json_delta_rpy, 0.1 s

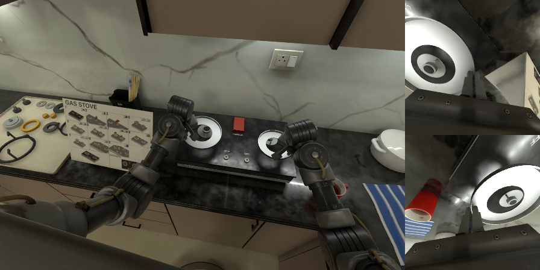R 630 -224 155, 33 -21 -92, 54 84 0, 3. L 607 225 154, 19 9 -98, -58 82 -4, 3. Base. Camera 126 19 770, 63 16 -76, 25 -97 0

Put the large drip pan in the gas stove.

{"right": {"position": {"x": 17.4, "y": 4.7, "z": -3.2}, "rotation": {"roll": 0.2, "pitch": 1.0, "yaw": -2.6}, "grip": 0.00}, "left": {"position": {"x": 14.9, "y": -4.5, "z": -2.9}, "rotation": {"roll": -0.8, "pitch": 1.7, "yaw": 2.9}, "grip": 0.00}}
